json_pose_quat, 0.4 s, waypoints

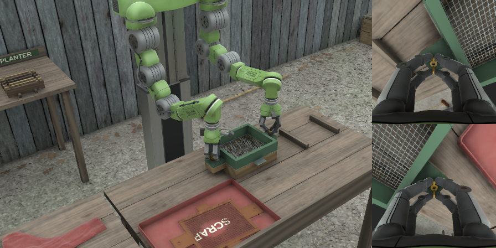R 502 -136 92, 0 0 -100, 65 -76 0, 2, tips 18 -9 147, 18 10 147, -18 9 147, -18 -9 147. L 503 198 93, 0 0 -100, -58 -82 0, 2, tips 18 8 146, 18 -10 147, -18 -9 147, -18 8 147. Base. Camera 1670 -999 1150, -72 45 -52, 56 83 -5
{"right": {"position": [0.502, -0.136, 0.092], "rotation": [0.001, 0.937, 0.348, 0.001], "gripper": 0.002, "thumb": [0.018, -0.009, 0.147], "index": [0.018, 0.010, 0.147], "middle": [-0.018, 0.009, 0.147], "ring": [-0.018, -0.009, 0.147]}, "left": {"position": [0.503, 0.198, 0.093], "rotation": [0.002, -0.953, 0.303, -0.001], "gripper": 0.002, "thumb": [0.018, 0.008, 0.146], "index": [0.018, -0.010, 0.147], "middle": [-0.018, -0.009, 0.147], "ring": [-0.018, 0.008, 0.147]}, "base": [0.000, 0.000, 0.000]}

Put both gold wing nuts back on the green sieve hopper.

{"right": {"position": [0.503, -0.136, 0.107], "rotation": [0.001, 0.887, 0.461, 0.001], "gripper": 0.007, "thumb": [0.018, -0.012, 0.147], "index": [0.018, 0.012, 0.146], "middle": [-0.018, 0.012, 0.146], "ring": [-0.018, -0.013, 0.146]}, "left": {"position": [0.503, 0.198, 0.107], "rotation": [-0.001, -0.984, 0.176, 0.001], "gripper": 0.007, "thumb": [0.018, 0.011, 0.146], "index": [0.018, -0.012, 0.146], "middle": [-0.018, -0.012, 0.146], "ring": [-0.018, 0.011, 0.146]}}
